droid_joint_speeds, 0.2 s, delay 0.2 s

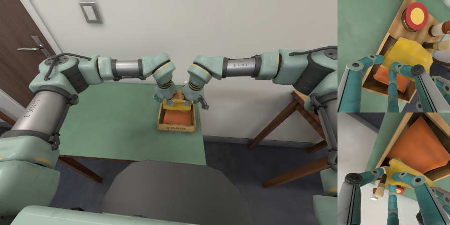R joints 104 21 -106 101 -125 82 146, 569 -50 109, 37 7 -93, -6 100 5, 16, tips 0 -32 147, 7 1 143, -9 2 144. L joints 95 23 -93 101 -136 97 22, 566 57 109, 36 -4 -93, 82 -46 33, 16, tips 0 3 143, 28 -16 147, -10 -9 145. Torso joints 266. Base. Head 5 47. Camera 106 8 521, 67 6 -74, 9 -100 0

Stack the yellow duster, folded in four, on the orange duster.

[-0.08, 0.01, -0.02, 0.14, -0.08, 0.02, 0.12, 0.99, 0.000, 0.000, 0.000, 0.000, 0.000, 0.000, 0.000, 0.000, 0.000, -0.07, 0.01, -0.05, 0.17, -0.09, 0.02, 0.16, 0.99, 0.000, 0.000, 0.000, 0.000, 0.000, 0.000, 0.000, 0.000, 0.000, 0.000, 0.000, 0.000, 0.00, 0.00, 0.00]
